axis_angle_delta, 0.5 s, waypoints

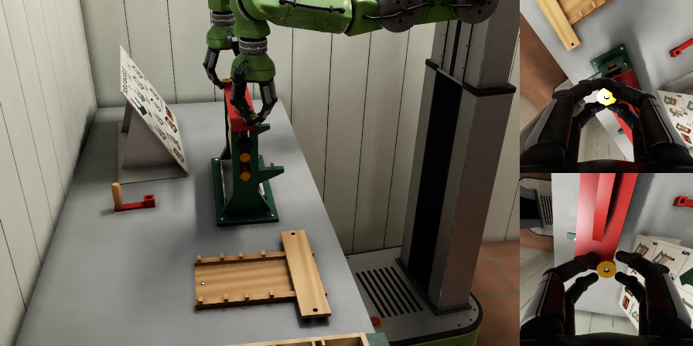R 549 -67 261, -1 0 -100, 99 13 -1, 26, tips 18 -21 147, 18 21 147, -18 21 147, -18 -21 147. L 536 187 260, 2 2 -100, 82 -58 0, 0, tips 19 2 143, 18 -10 146, -18 -6 145, -18 8 145. Base. Camera 785 1319 763, -20 -85 -49, -97 23 -1

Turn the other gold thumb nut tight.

right position: 0.0 -0.1 0.0; gripper: 2.6; thumb: 0.0 -0.1 0.0; index: 0.0 0.0 0.0; middle: 0.0 0.0 0.0; ring: 0.0 0.0 0.0
left position: 0.0 -0.1 0.1; rotation: 0.07 -0.05 -1.00 4.5; thumb: -0.4 0.7 0.3; index: 0.0 1.2 -0.4; middle: 0.0 0.9 -0.4; ring: 0.0 -1.7 -0.8
